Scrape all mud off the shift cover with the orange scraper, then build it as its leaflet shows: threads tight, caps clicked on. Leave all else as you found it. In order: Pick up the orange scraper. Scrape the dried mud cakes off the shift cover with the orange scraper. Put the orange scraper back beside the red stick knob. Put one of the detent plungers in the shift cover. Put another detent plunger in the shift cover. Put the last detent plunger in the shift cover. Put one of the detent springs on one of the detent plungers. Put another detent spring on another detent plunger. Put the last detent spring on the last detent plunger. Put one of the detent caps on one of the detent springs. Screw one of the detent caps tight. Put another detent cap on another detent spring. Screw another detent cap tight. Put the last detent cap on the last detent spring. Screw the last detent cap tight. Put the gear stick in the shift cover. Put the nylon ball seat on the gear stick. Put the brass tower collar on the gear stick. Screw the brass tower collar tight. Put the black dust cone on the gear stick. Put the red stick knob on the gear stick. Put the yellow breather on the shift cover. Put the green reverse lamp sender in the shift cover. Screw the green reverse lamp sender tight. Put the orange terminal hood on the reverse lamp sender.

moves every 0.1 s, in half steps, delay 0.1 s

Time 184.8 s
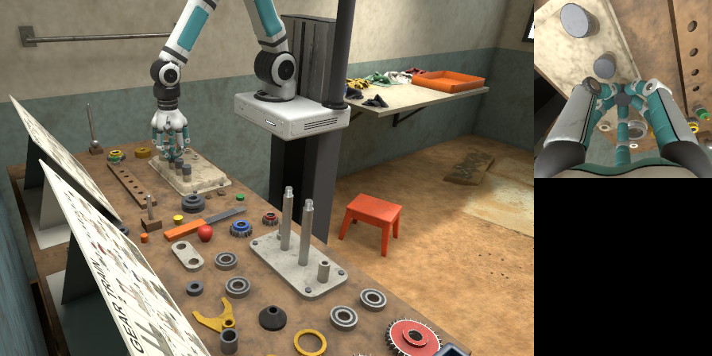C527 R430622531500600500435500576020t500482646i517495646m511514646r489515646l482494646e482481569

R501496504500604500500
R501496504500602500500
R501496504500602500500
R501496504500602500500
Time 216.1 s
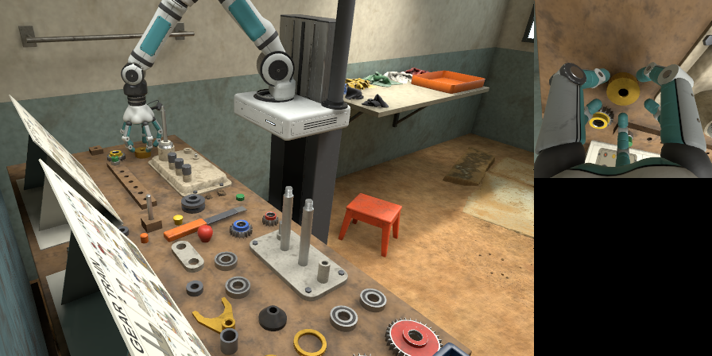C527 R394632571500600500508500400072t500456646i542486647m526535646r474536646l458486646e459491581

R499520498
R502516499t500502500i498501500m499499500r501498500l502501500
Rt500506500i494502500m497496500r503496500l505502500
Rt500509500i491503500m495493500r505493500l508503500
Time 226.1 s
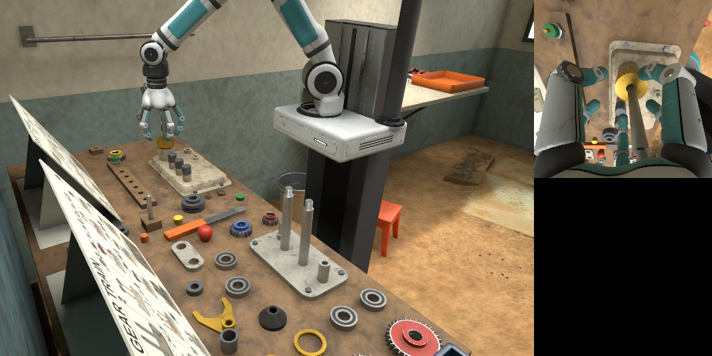C527 R418610545500600500597500476079t500452647i545485646m528538646r472538646l455485646e500487548

R471510449502500499500i501500500
R477520459504500499500
R487528481506500498500
R497530499505500496500
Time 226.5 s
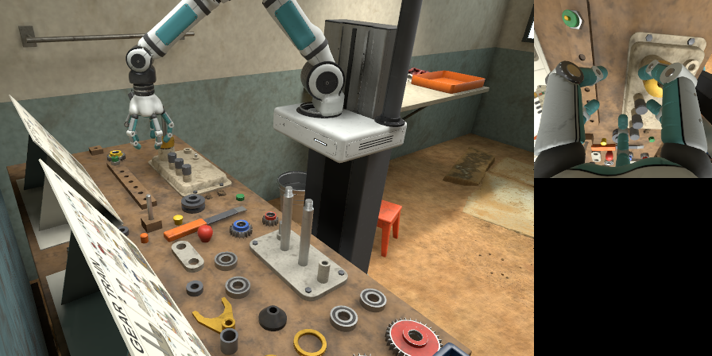C527 R411614535501600502597500476080t500452646i545485646m528539646r472539646l454485646e494491544

R507520508505500496500
R509510514508500497500
R508502512
R504500511502508499500
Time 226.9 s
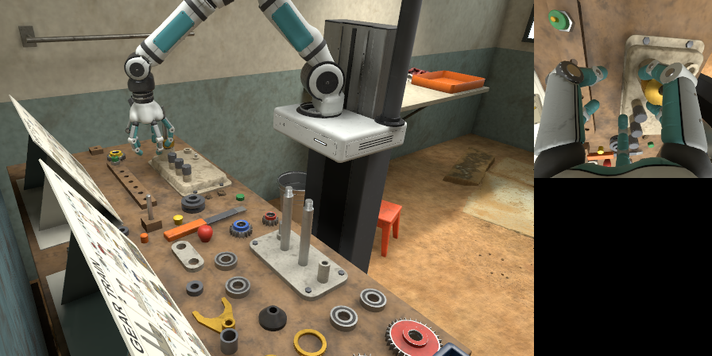C527 R412618537504600507597498476080t500452646i546485646m527539646r472539646l454485646e491493543

R490498520500544500500m501500501
R475498532498582501500m502500501
R475498543497600499500
R480498547499602498500i503502500m502498500
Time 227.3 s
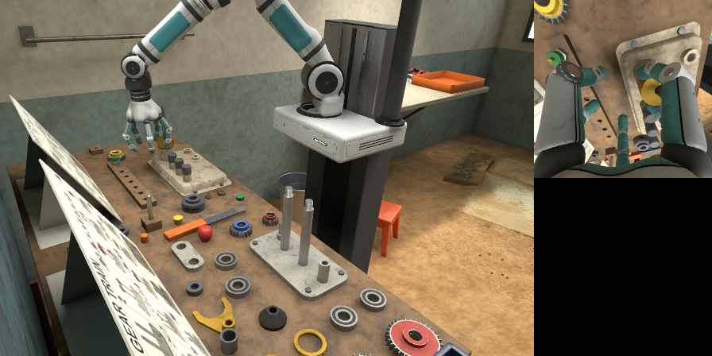C527 R409618542506600504578498438081t500452646i544484646m528541647r472539646l454485646e488495545

R489500548500602500500
R498498549500602500500i503503500m502496499
R510498547500602500500
R518500547500602500500i503503501m501495500
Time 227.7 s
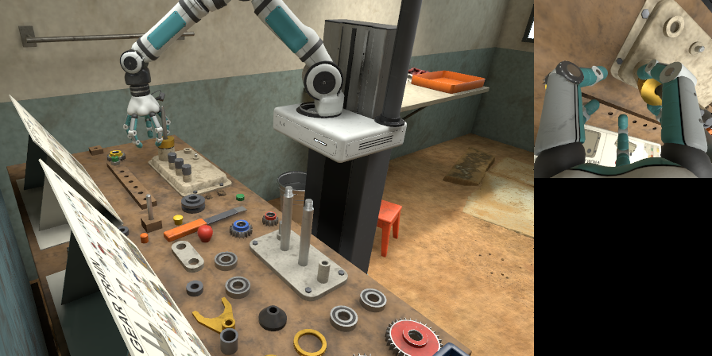C527 R407618552508600498511497401081t500452646i545484646m528541647r472539646l454485646e486497551

R527498541500602500500i503504501m501495500
R533498535500602500500m501494500
R541500528500602500500
R545500520500602500500i502505500
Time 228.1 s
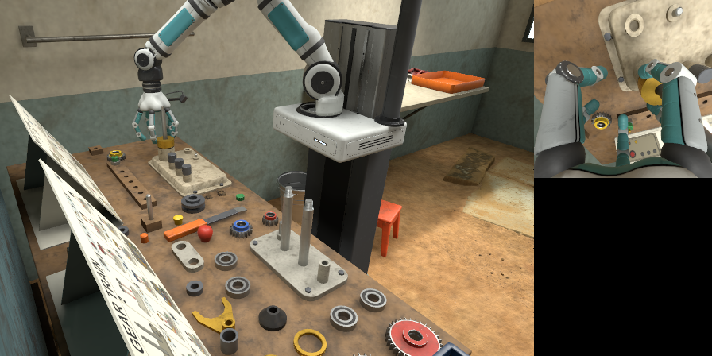C527 R413618561504600493437497422081t500452646i546484647m528540647r472539646l454485646e490494556

R548498511498602501500m501494499
R549498502500602500500
R547500490500600500500i501506500
R545498482500598500500
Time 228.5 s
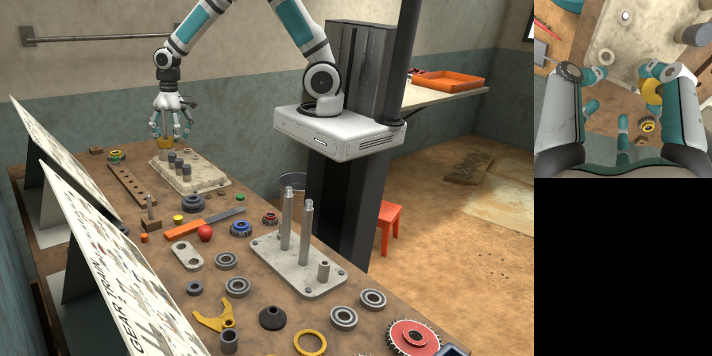C527 R423618563498600491401497489080t500452646i547483647m528539647r472539646l454485646e498488557

R538498476500592500500
R533498472500588500500i501507499
R527498467498584501500i500508499m503495499
R518498466498580501500
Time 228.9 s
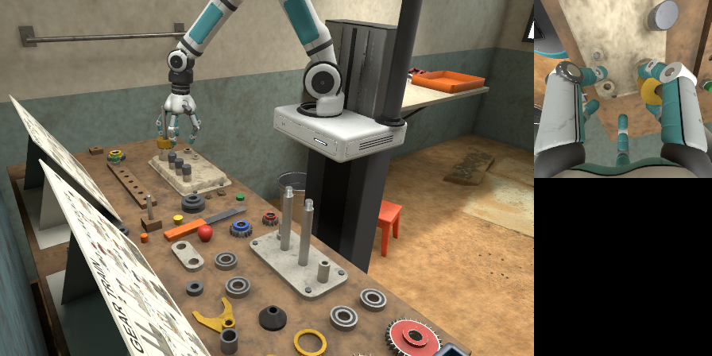C527 R431618558492600495417497556080t500452646i546483647m527539646r472539646l454485646e506483554

R513498464500578500500
R506498464500578500500i501508500m503494500
R500498464498576501500
R501498466500566500500m503493500
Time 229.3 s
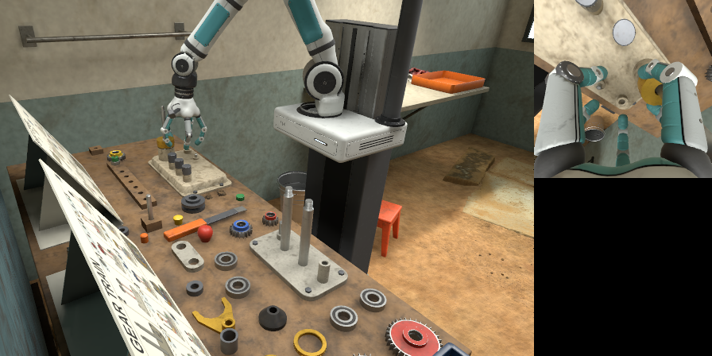C527 R434618550491600499464497593080t500452646i546484647m528540646r472539646l454485646e509482550

R507496478499538496500i501509500
R514494497498500494500
R512494523499460496500i498507499m501493499
R507494540501432497500i497505499
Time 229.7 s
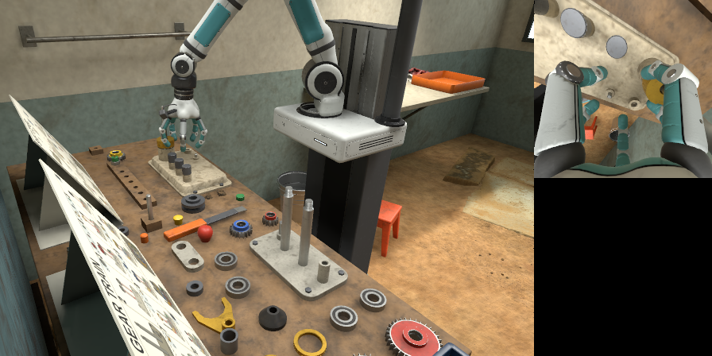C527 R436618547494600500479498598079t500452646i549488647m529537647r472539646l454485646e510481549

R497496547502420499500i497504499
R487498547500418500500i498503499m501500500
R480500545500418500500m500503500
R470498542501414502500i499501499m501504500
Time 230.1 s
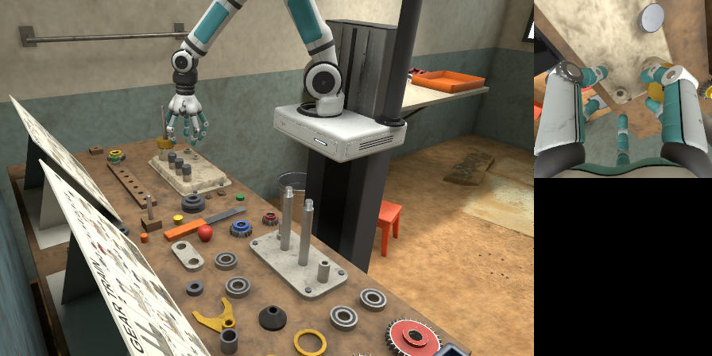C527 R435617557495600497428498569077t500452646i545491646m529533646r472539646l454485646e510482552

R464500538501412502500i500501500m499505501
R456498532502408499500i500499500
R451498523502404499500m499503500
R445500513501400502500i500498500
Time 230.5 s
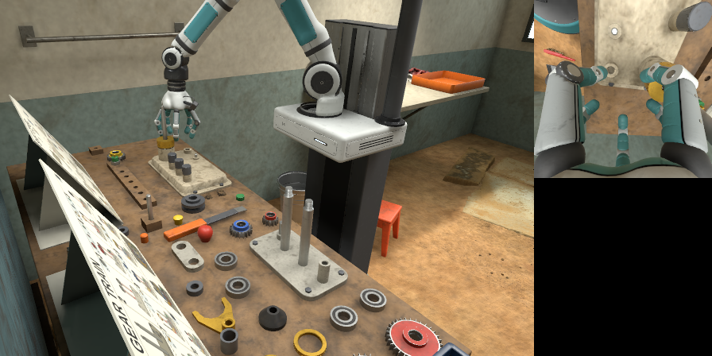C527 R428617564497600495401498516079t500452646i545490646m529538647r472539646l454485646e503485556

R444500503501398502500i500497501m500501500
R444498492503398501500
R447498480503398501500
R452498470500398500500i500499500
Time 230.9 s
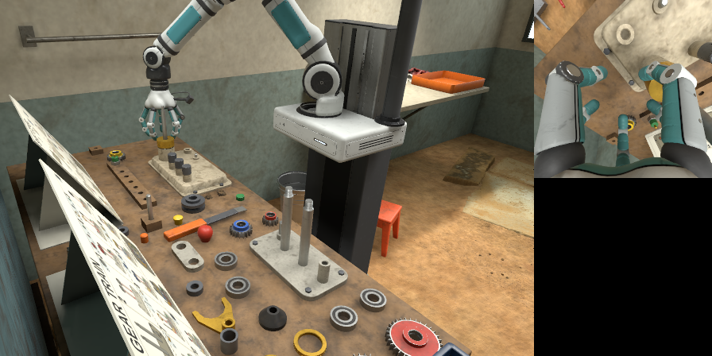C527 R414617565502600495425498434080t500452646i545486647m529539647r472539646l454485646e494491557

R459498461500396500500
R469498454501396502500
R477498447501398502500
R488496443501398502500
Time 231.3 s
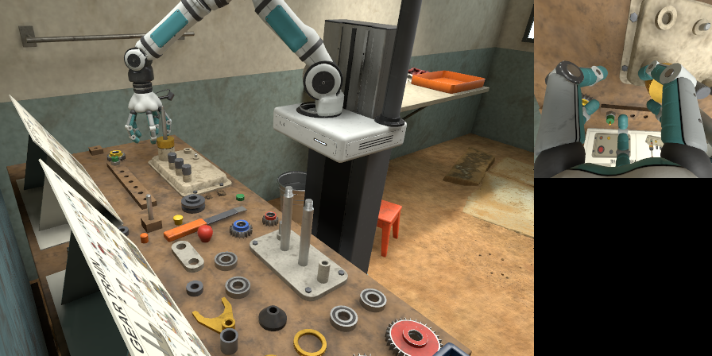C527 R405617556505600498494498400080t500452646i545486647m529539647r472539646l454485646e487497553

R499498441501398502500
R503498459500430500500
R503498484500472500500
hold
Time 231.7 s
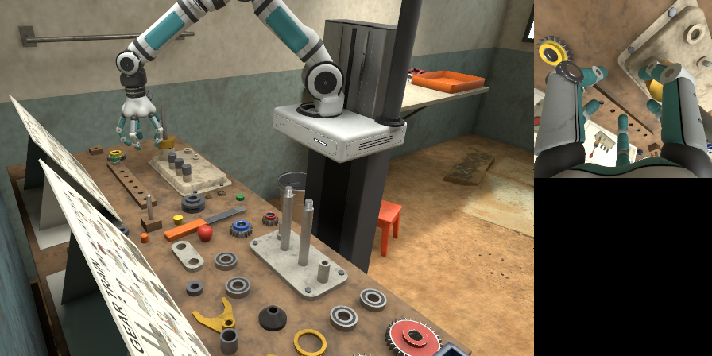C527 R404617545505600501552499415080t500452646i545486647m529539647r472539646l454485646e485498548

hold
R510502503499500498500
R517506505500500494500
R517504505
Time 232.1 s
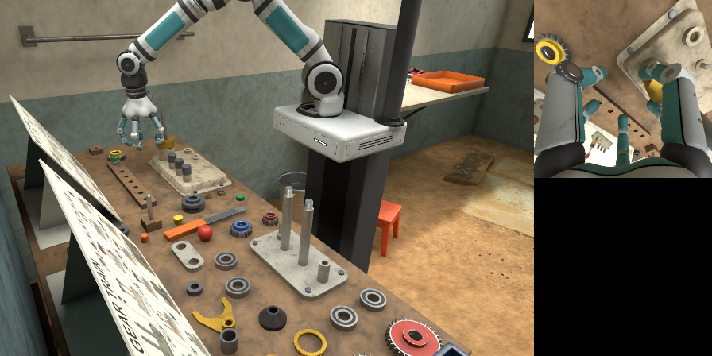C527 R405618546506600501553498415080t500452646i545486647m529539647r472539646l454485646e486497548

R513500506501508497500
R508498523502544499500i501500500
R504498541500584500500
R509498550498600501500m502499500
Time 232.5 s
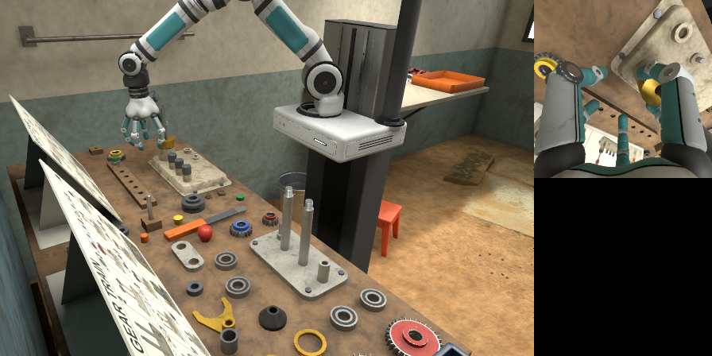C527 R407618549508600500532498405080t500452646i543484646m527540647r472539646l454485646e486497549

R519500548497604499500i503502500
R528500543499604498500i504502500m502497500
R534498537500602500500i504503500
R541498528500602500500i505503500
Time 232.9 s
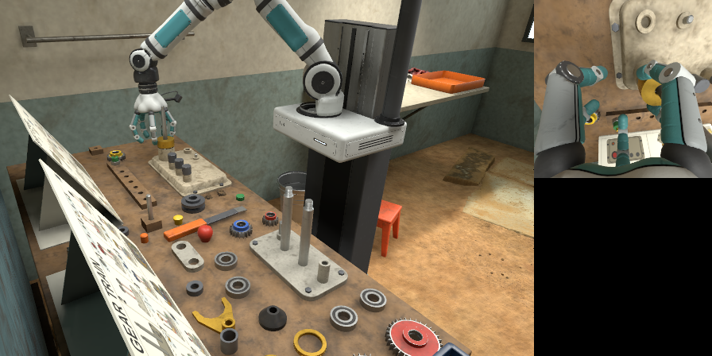C527 R411618559506600493455497411081t500452646i544484646m528541647r472539646l454485646e488496555

R545498520500602500500m501496499
R548498511500602500500
R551498501500602500500i505504501
R550498491500602500500m502496500
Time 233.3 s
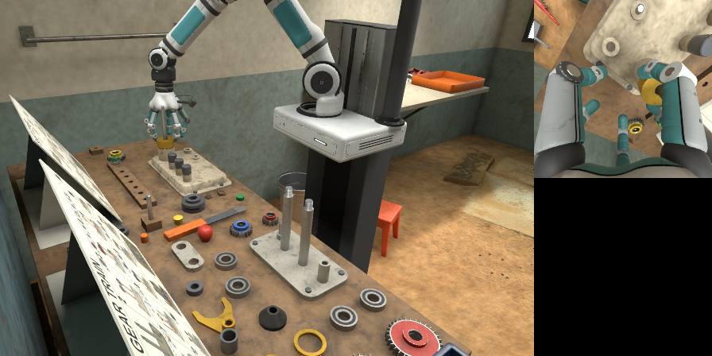C527 R420619563499600491405497469080t500452646i545483646m527539646r472539646l454485646e496490557

R545498484498600501500i504505501
R538498476498594501500
R532498470500588500500i503506500m503497500
R525498468500584500500
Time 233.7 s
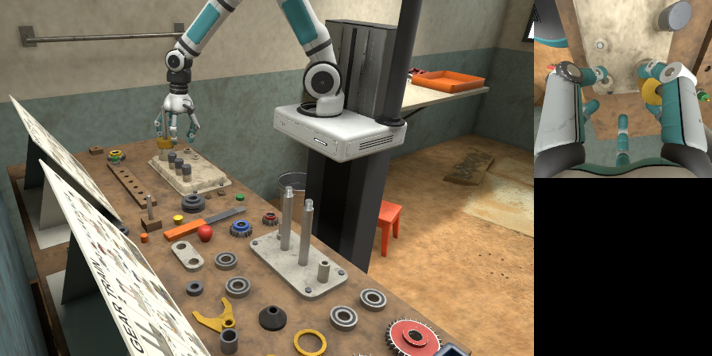C527 R430619560493600493409497542079t500452646i546483647m527539646r472539646l454485646e504484555

R517498464498580501500i503506500
R512498462498578501500i503506500
R506498462500578500500i503507500
R499498462500578500500
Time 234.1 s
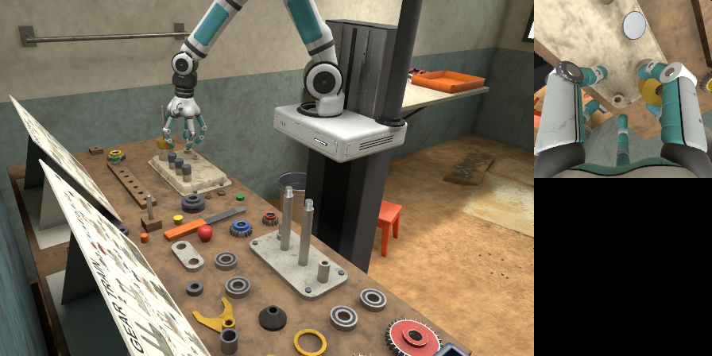C527 R434619552491600498450497587080t500452646i546484647m527539646r472539646l454485646e509482551

R499496466500566500500m503496500
R508496480499536496500i503507500m504496500
R514494497498500494500
R510494522499460496500
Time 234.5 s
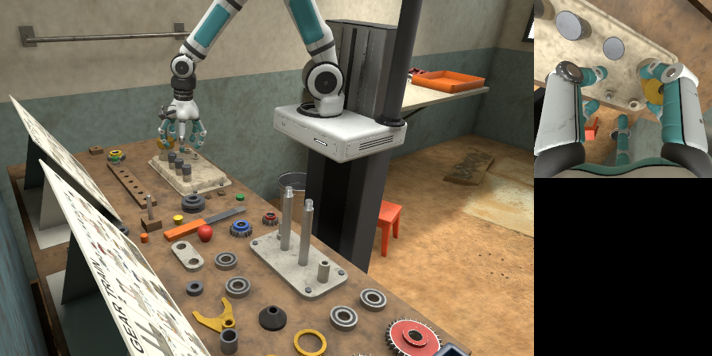C527 R436618547493600501486498599080t500452646i549486647m530538647r472539646l454485646e510482548

R506494540499432498500i499504499m501498500
R497496547500422500500i498503499m500499500
R487498547501420502500i497503499
R479498543501418502500m498502500
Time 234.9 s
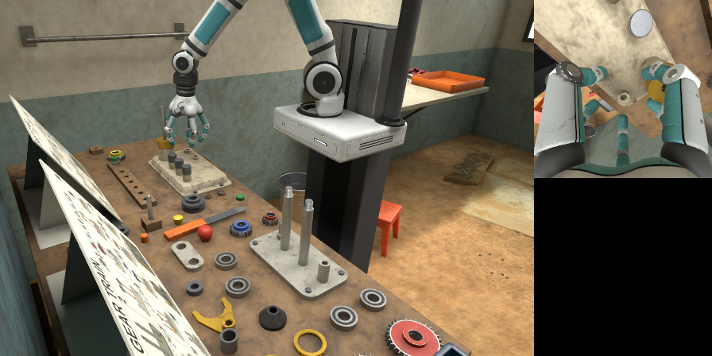C527 R436618555495600498440499580079t500452646i549489646m531536647r472539646l454485646e510481551

R472498541502414499500i497501500m498503500
R466500537502410499500
R458500532501408502500i498500500
R451498523501404502500i499498500
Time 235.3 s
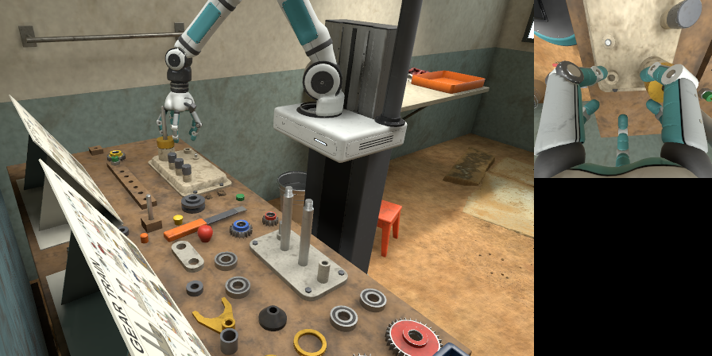C527 R429618563497600495403498525080t500452646i546489646m528538647r472539646l454485646e505484555

R446498515502400499500i499498500
R444498503502398499500i500497500
R444498492501398502500
R447498480501398502500
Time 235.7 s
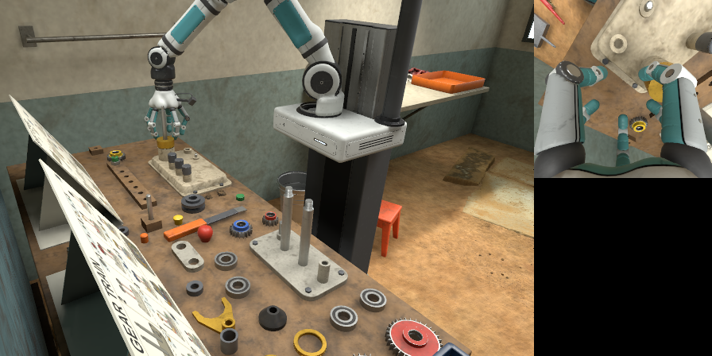C527 R417618566501600494413498451080t500452646i545486646m528539647r472539646l454485646e496490557

R452498470501396502500
R458498459501396502500
R469498454501398502500
R477498447501398502500
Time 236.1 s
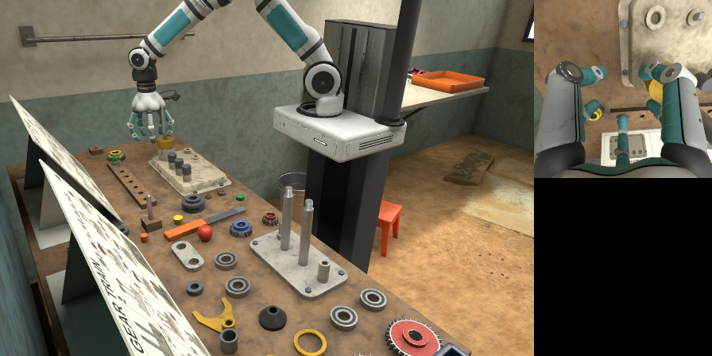C527 R406618558504600497475498403080t500452646i545485646m528539647r472539646l454485646e488496555

R488498443500398500500
R499498443500398500500
R503498461501428502500
R503498484501472502500
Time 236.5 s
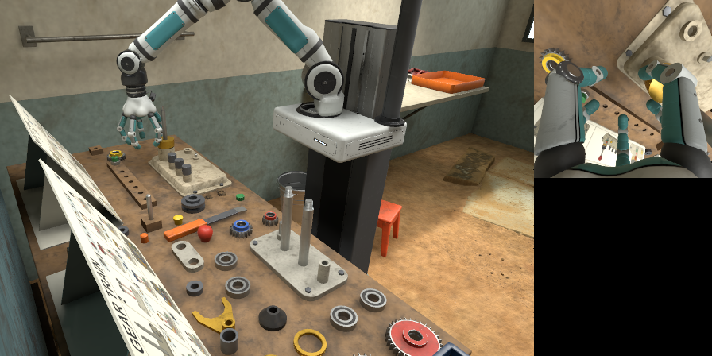C527 R404618546505600501548498412080t500452646i545485646m528539647r472539646l454485646e485498549

hold
hold
R510502503501500496500
R517506505502500493500
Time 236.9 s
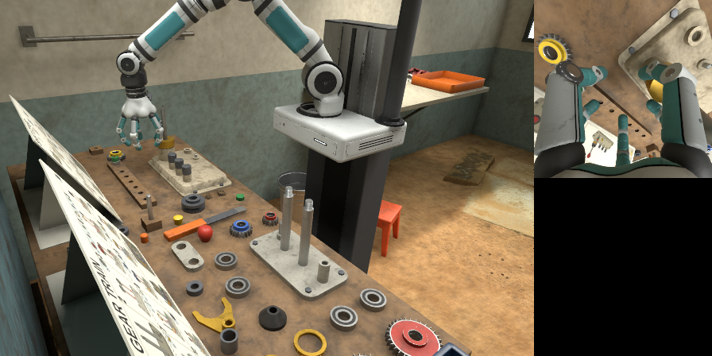C527 R404618546505600501553499415080t500452646i545485646m528539647r472539646l454485646e486497548

R517504505
R513500506499508498500
R508498523499544498500
R506498540500582500500
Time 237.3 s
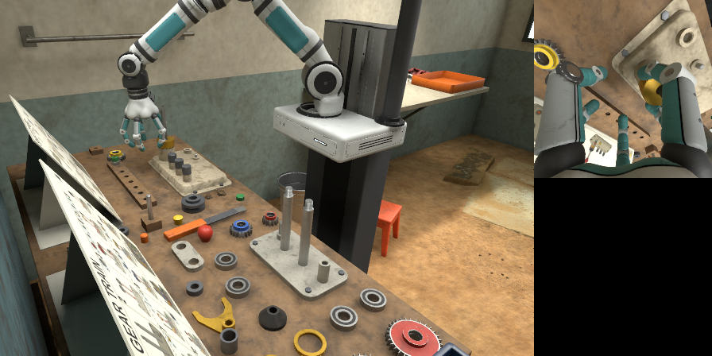C527 R407619547508600501547497412079t500452646i544484646m527539646r472539646l454485646e486498548

R509498550498600501500i503502500
R517498549498604501500m502498500
R528500543500604500500i504502501
R534498537500602500500m502496500
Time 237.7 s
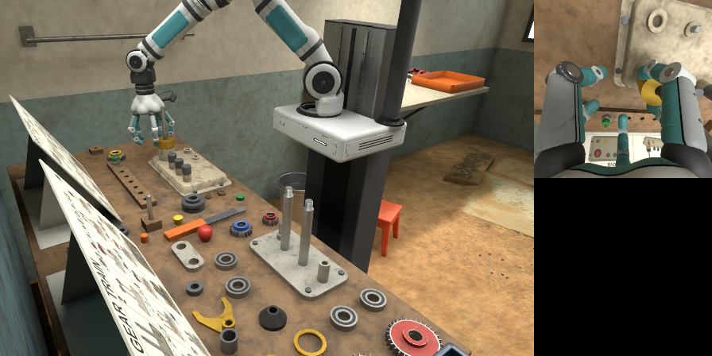C527 R408619556507600495483497401081t500452646i544484646m528541647r472539646l454485646e487496553

R541498528499602498500i503503501
R545498520499602498500
R548498511500604500500i503503500m502495499
R549500502500602500500i503504500
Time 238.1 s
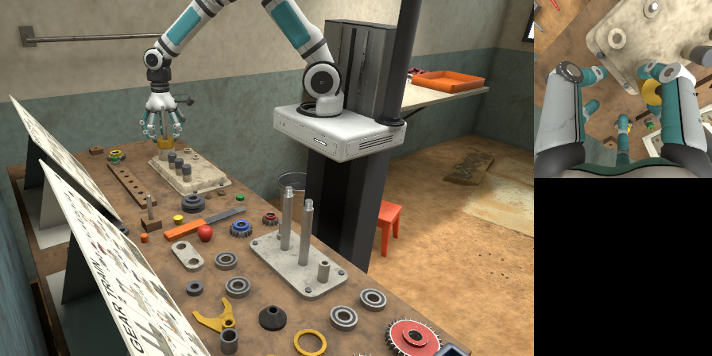C527 R418619563501600491413497451081t500452646i545484647m528541647r472539646l454485646e493491557

R550500491500600500500
R547498484500598500500i503505500
R540498475498594501500m502496500
R533498472498588501500m502495500
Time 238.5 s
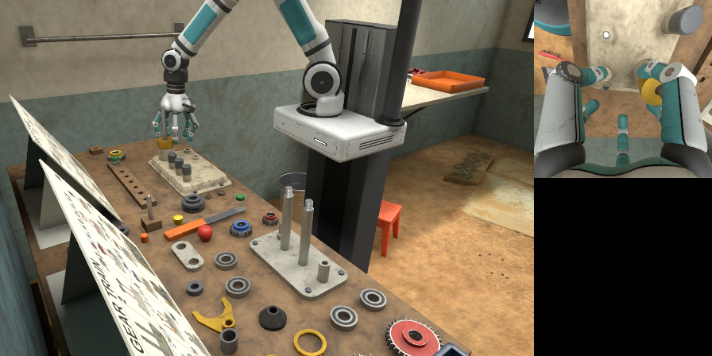C527 R428619561495600493403497525080t500452646i546484647m528540646r472539646l454485646e502486556

R525498468500584500500i502505500
R517498464500582500500i502506500
R513498464500580500500
R506498464498578501500m502495500
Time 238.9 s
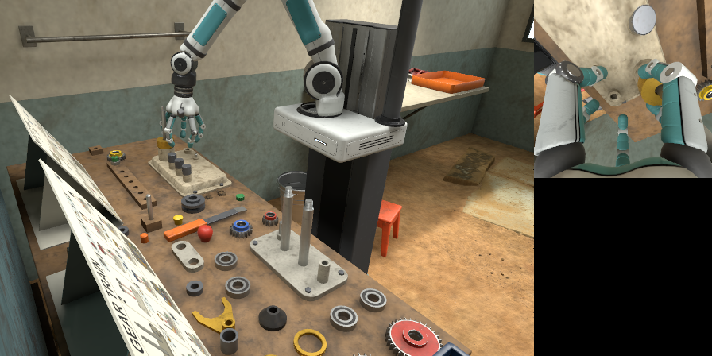C527 R433619554491600497438497579080t500452646i546484647m528539647r472539646l454485646e508482552

R499498462498576501500i502507500
R501498466499566498500
R508496480499536496500
R514494497498500494500i501507499
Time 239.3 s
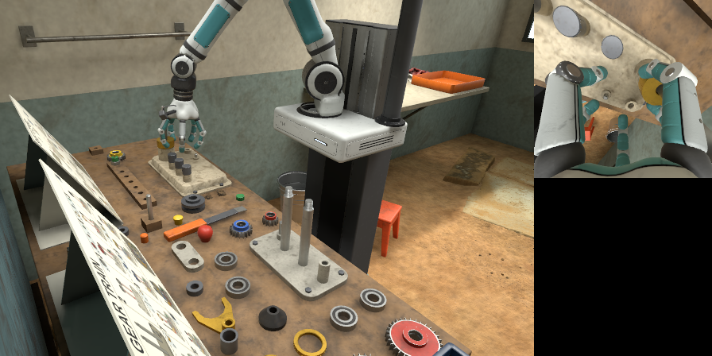C527 R435619547492600501485498599080t500452646i548484647m529540647r472539646l454485646e509482549

R512494521501460496500i499506499m501495499
R507494540501432497500i497505499
R497496547500422500500i497503499
R487498547500418500500m500502500
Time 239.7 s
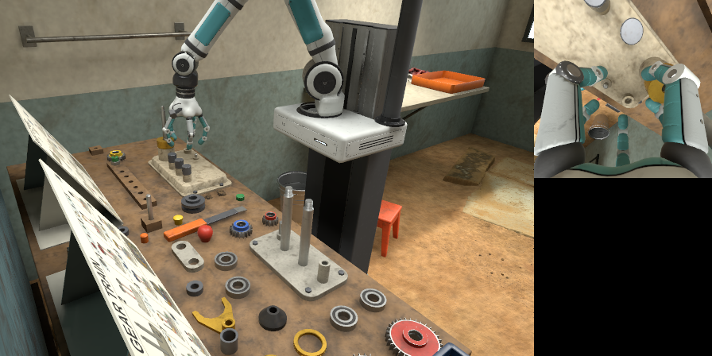C527 R437618552495600499453498588078t500452646i548489646m529534646r472539646l454485646e510481550

R480500545500416500500m499504500
R472498541501414502500i499501500
R466498537501412502500i499500500m499503500
R458498532502408499500i499499500
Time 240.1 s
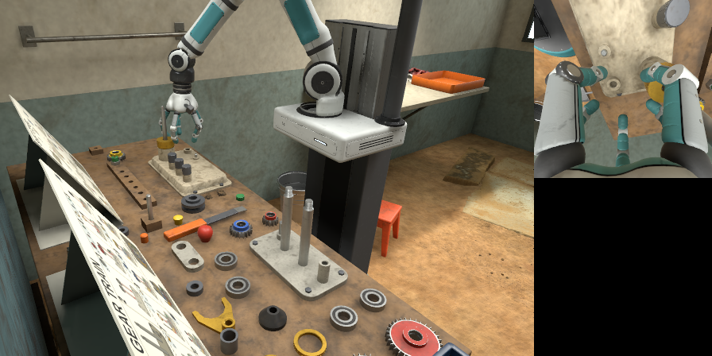C527 R432618562496600495409498541079t500452646i546489646m528538646r472539646l454485646e507483554

R451500523502404499500i499498500
R445500513501400502500i500497500
R444498503501398502500i500497500
R444498492501398502500
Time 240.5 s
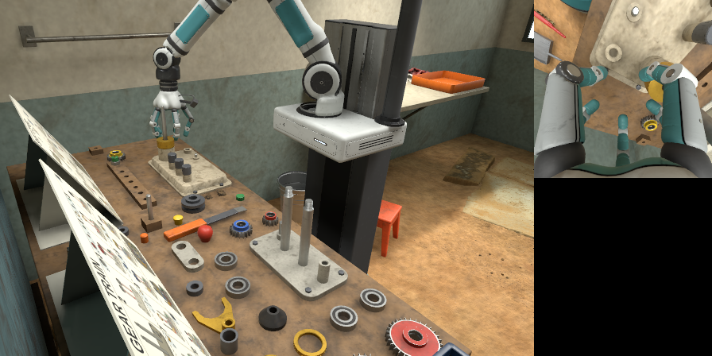C527 R420618566500600494405498469080t500452646i545487646m528538646r472539646l454485646e498488557

R447498480501398502500
R452498470503398501500
R459498461503396501500
R469498454500396500500
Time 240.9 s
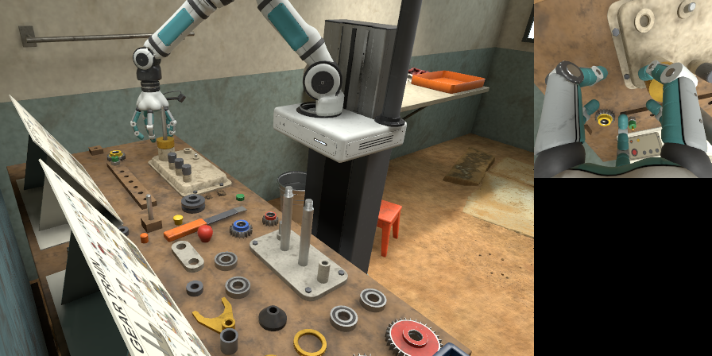C527 R409618562503600496447498415080t500452646i545486646m528538646r472539646l454485646e489494556

R477498447500398500500
R488498443501398502500
R499498443501398502500
R503496461500430500500
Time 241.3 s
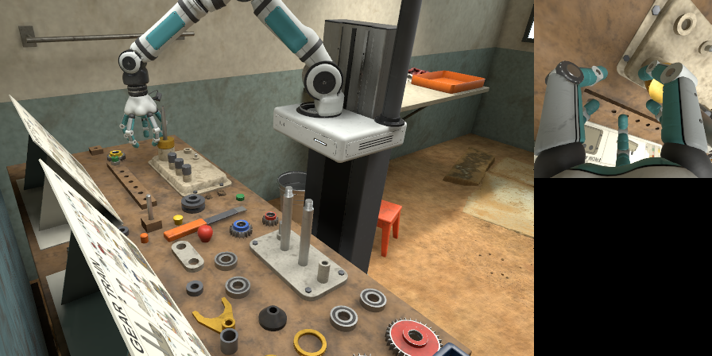C527 R404618549505600500533499406080t500452646i545486646m528538646r472539646l454485646e485498550

R503496484498472501500
hold
hold
R510504503501500497500
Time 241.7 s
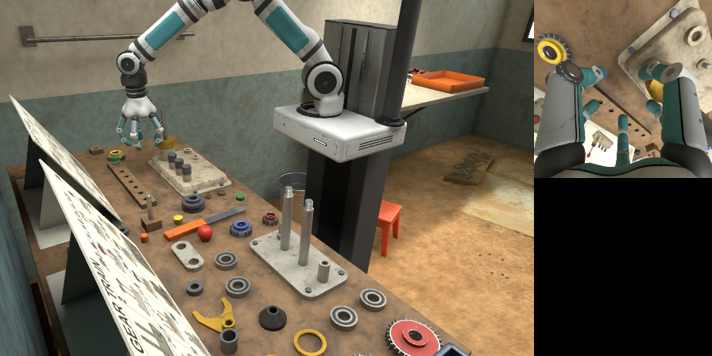C527 R404618545505600501553498415080t500452646i545486646m528539646r472539646l454485646e486498548

R516508503502500493500
R516504503
R511500507501508497500
R509498525500544500500
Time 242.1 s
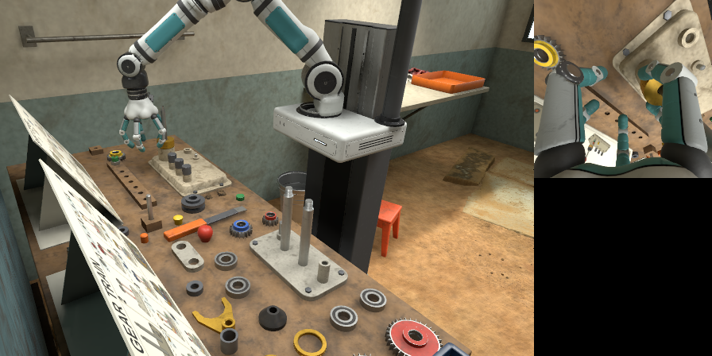C527 R406619546508600501552497415079t500452646i545485646m527539646r472539646l454485646e485498548

R506498542500584500500i502501501m502500501
R509498550500600500500
R516498547500602500500
R527498541498604501500i503502501m502497500
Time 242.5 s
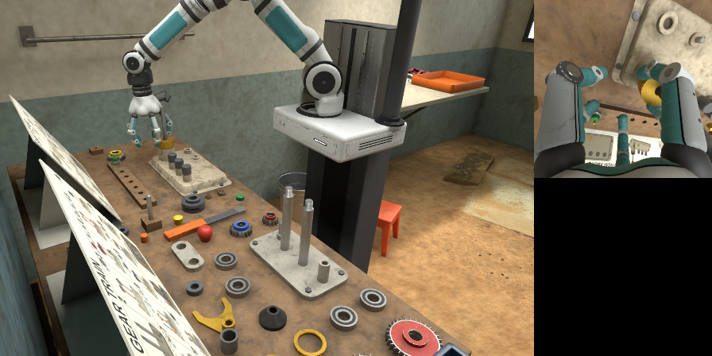C527 R408619555507600497493497400081t500452646i544484646m527542647r472539646l454485646e486497552

R534500537498604501500i503502501m502496500
R541500528499602498500i504503500
R545498520499602498500i504503500m502495499
R548498511500602500500
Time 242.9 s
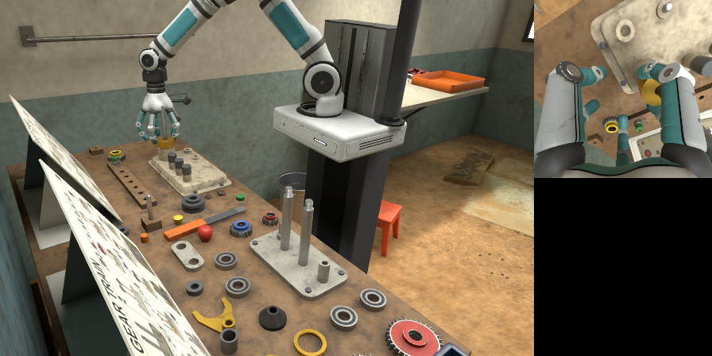C527 R415619562503600491424497435081t500452646i544484647m528541647r472539646l454485646e491493557

R551498501500602500500i504504500m502495499
R550498491500602500500
R545498484500598500500i504505500
R538498476500592500500
